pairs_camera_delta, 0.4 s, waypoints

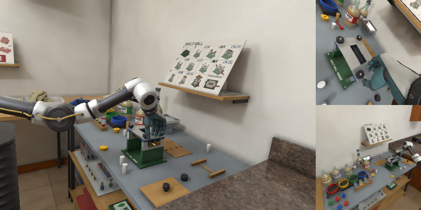R -30 132 880, -8 97 22, 44 -16 88, 34, tips 14 24 124, 21 72 125, 4 72 125, -12 73 122, -28 75 109. Base. Camera 471, 8 -97 -22

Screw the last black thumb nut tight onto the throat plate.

position x=-26 y=-2 z=-3 rotation rx=-0.1 ry=+0.0 rz=+0.1 grip=+2 thumb thumb_x=+0 thumb_y=-2 thumb_z=+0 index index_x=+0 index_y=+0 index_z=+0 middle middle_x=+0 middle_y=+0 middle_z=+0 ring ring_x=-1 ring_y=+1 ring_z=-1 little little_x=+0 little_y=+0 little_z=+0 | base forward=+0 left=+0 turn_left=+0.0
